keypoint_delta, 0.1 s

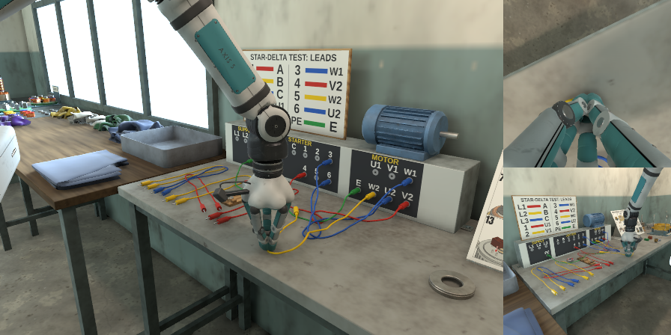R 29 385 689, 0 100 0, 58 0 82, 1, tips 0 -7 149, 8 -2 151, 6 8 151, -5 7 151, -8 -2 151. Camera 403, 0 31 95, 100 1 0

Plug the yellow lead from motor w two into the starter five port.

R513503475482499476514500520t500523486i469510480m480473480r519473480l532510479
